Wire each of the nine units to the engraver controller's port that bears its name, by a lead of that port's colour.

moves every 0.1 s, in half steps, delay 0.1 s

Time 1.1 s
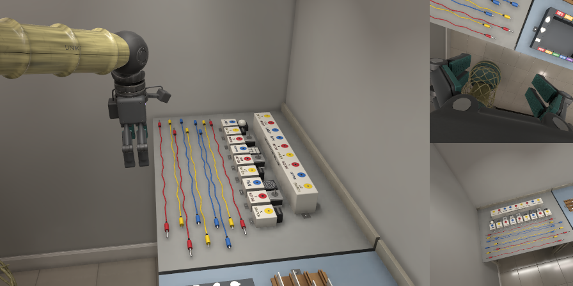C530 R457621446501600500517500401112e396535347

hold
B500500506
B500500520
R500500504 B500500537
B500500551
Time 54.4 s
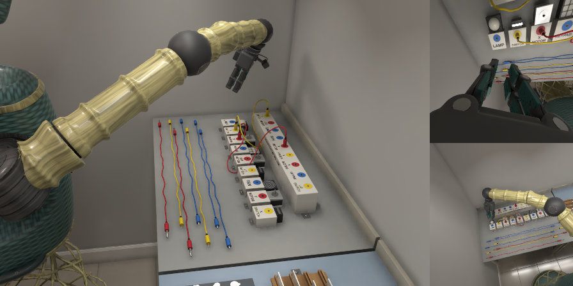C530 R519648615461591516460499408024e487580500

R468510496513546521500
R466514495516546520500
R466514495518546517500e528468417
R467516493519546515526e525472418
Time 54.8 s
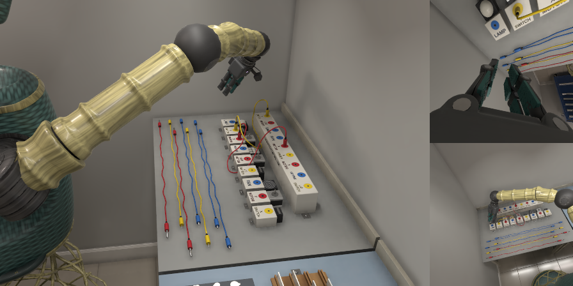C530 R512652614457581540431499427024e493573484

R465518492519546515500e520472422
R465522492520546513500e519478428
R465524492522546510500
R462530490525544509500
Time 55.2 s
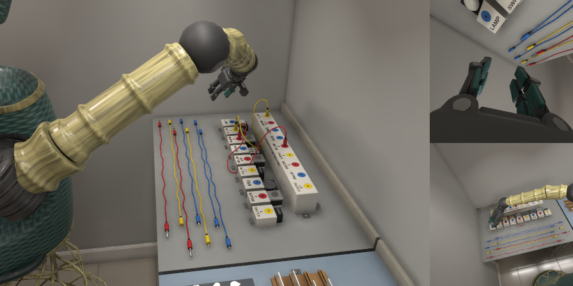C530 R504657612470568567409500459050e497568469

R458536488529542509500
R457546487530536508500
R457554487528526507500
R456560489529518505500
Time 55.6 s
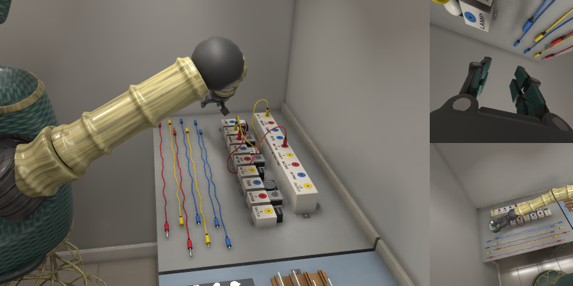C530 R496666610483552583402500481050e507579456

R462570490526510503500
R466584490520504502500
R475576495511500501500
R487554499
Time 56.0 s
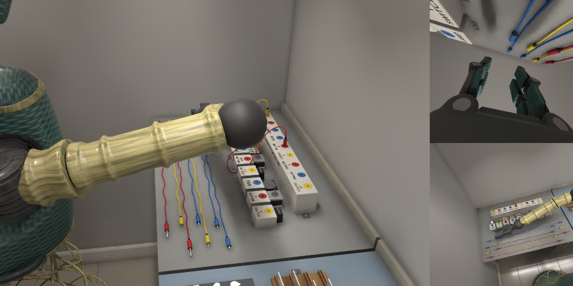C530 R489683608487540591401500486050e518610448

R496528500503500499500
hold
hold
hold
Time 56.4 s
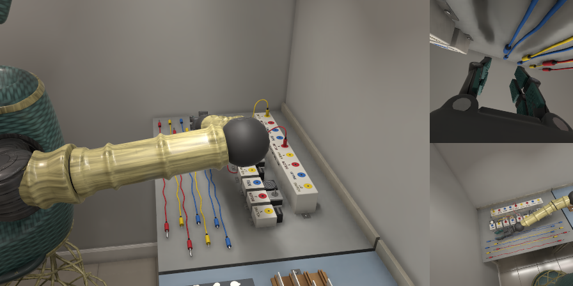C530 R488685608487539591401500486050e519615448

hold
hold
R501506507500500500470
R501512514
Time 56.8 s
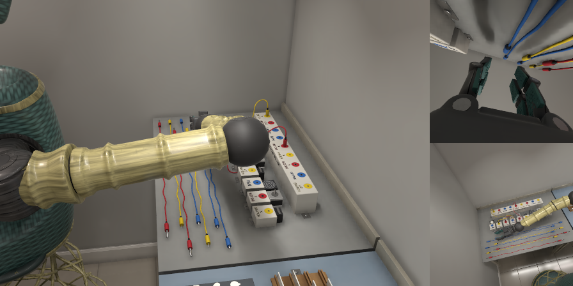C530 R488686609487539591401500486036e519616448

R502522517499498502500
R503530515
R502530508
R501522503
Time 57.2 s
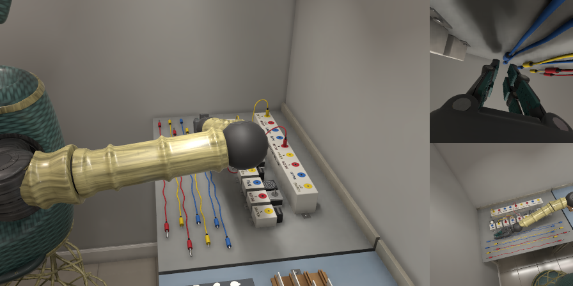C530 R489692612486539591401499485020e519621451

R504512500
R511502501
R514500503
R514500503
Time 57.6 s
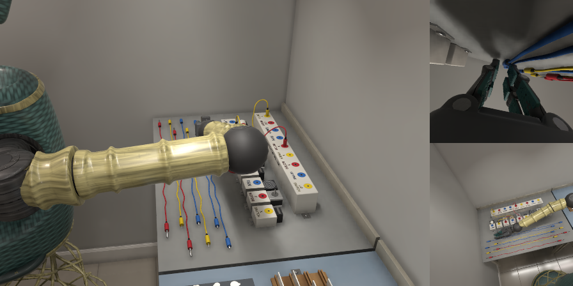C530 R491693612486539591401499485020e519623451

R514500503
R512500502
R502502497
R492506489
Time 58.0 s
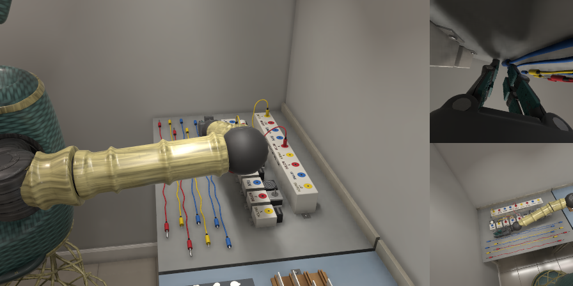C530 R493693612486539591401499485020e519623451

R492508489
R497508494500500500480
R501506498
hold
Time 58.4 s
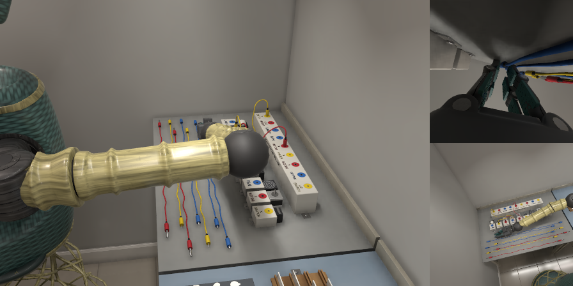C530 R492694611486539591401500485012e519625449

R498506499498500499500
R498504499
R500490500498498499500
R501474498499492502500
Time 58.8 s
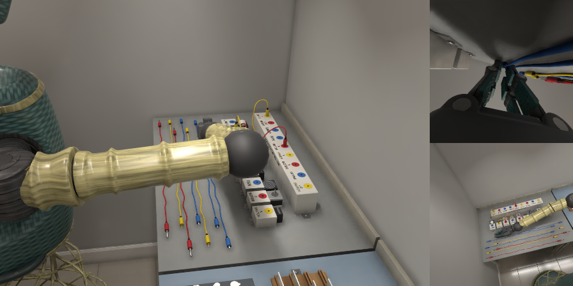C530 R492693611485539591401500484012e519624449

R505454496500478500500
R509442491500462500500e500476488
R516436488497452501500e498478495
R518436485494450499500e496474507
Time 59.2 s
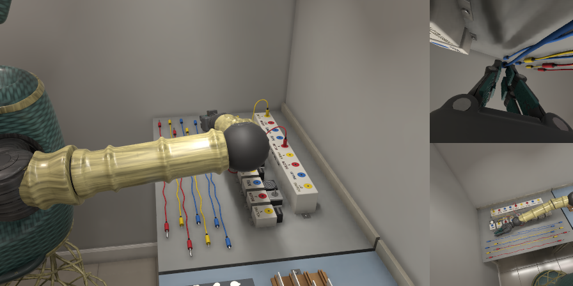C530 R495681608460541582410499457012e519618448

R518432480483456490500e486428522
R520430477471468482500e471378536
R521436475462478474500e453348547
R518446476459484470500
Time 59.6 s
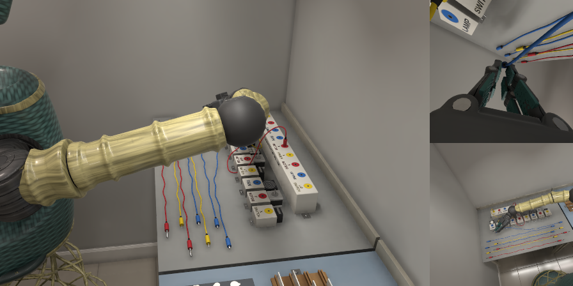C530 R498668604451559564420500439012e513596454

R521456475458486468500
R521462470458486465500
R523466467459488463500
R524470465461488462500e424404558
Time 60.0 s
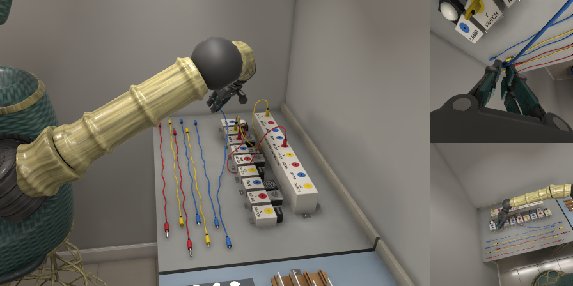C530 R503660598464585539426500432012e498569466

R525476463461486462500e427420558
R526484462461486462500e424430558
R526490462462488461500e423438560
R523496463463488459500e422448562
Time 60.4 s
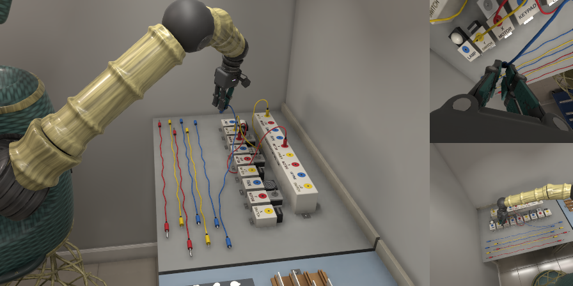C530 R509657589487599511433500426012e483554477

R526502462463486459500
R527510460466486458500e432468556
R530518459468486459500e439476553
R533530457470486460500e438484557
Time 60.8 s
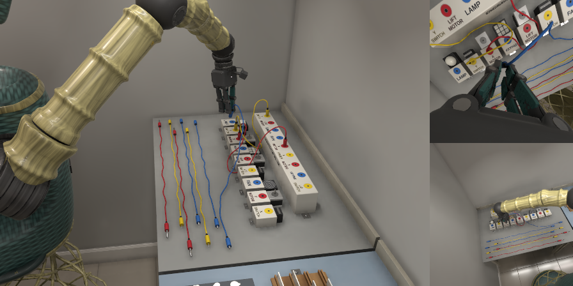C530 R515659581517598487441500419012e469547488

R539548458478486469500e462498543
R543562460487486482500e491512525
R534558471e508516514
R518542487e510516510
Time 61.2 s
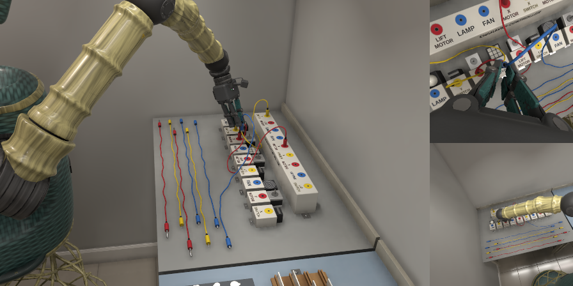C530 R523670573533592479448499415012e465548494

R504518500e505510507
Re501504503
R500498500
R501500498
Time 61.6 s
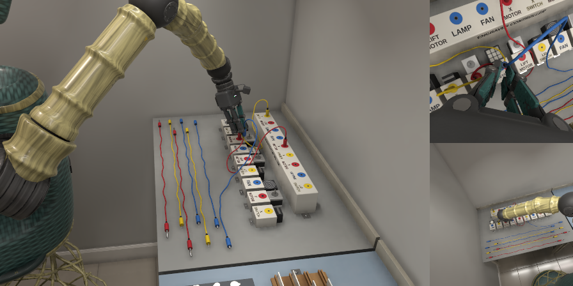C530 R524672573533592479448499415012e466549495

hold
hold
R488504500497500501500
R481510501493500501500
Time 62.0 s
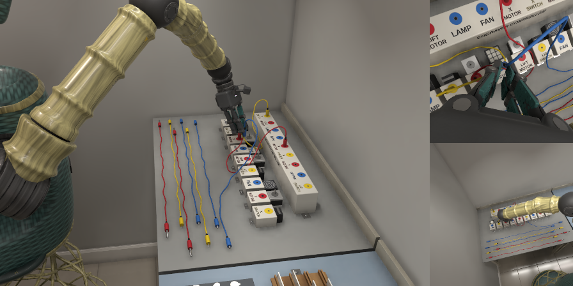C530 R523673572533592479448499415012e466550496

R483520502493500501500
R490530501493500501500
R498536499492500502500e510528519
R504536500492500502500e515530518
